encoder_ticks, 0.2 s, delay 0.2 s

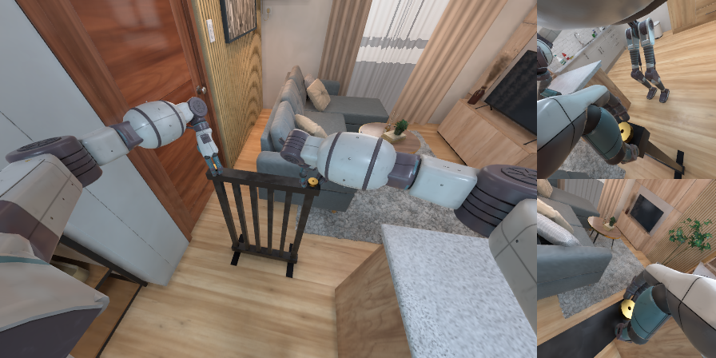R joints 99 17 -96 92 47 -103 123, 736 33 905, 0 0 -100, 68 -73 0, 54, tips 21 21 153, 30 95 155, 6 96 154. L joints 83 58 -66 69 110 -100 -115, 667 478 905, 0 0 -100, 58 82 0, 54, tips 22 -20 153, 30 -95 154, 6 -95 154. Torso joints 492. Base. Head 20 46. Camera 181 27 1459, 65 24 -72, 34 -94 0
3178,2237,961,3100,2586,880,3450,54,21,21,153,30,95,155,6,96,154,2997,2702,1292,2835,3301,906,743,54,22,-20,153,30,-95,154,6,-95,154,492,0,0,2048,2276,2571

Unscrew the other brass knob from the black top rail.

3186,2241,965,3111,2587,871,3448,16,24,61,142,30,68,148,6,80,151,3036,2672,1255,2827,3248,807,585,17,25,-60,143,30,-68,148,6,-80,151,491,0,0,2048,2276,2572
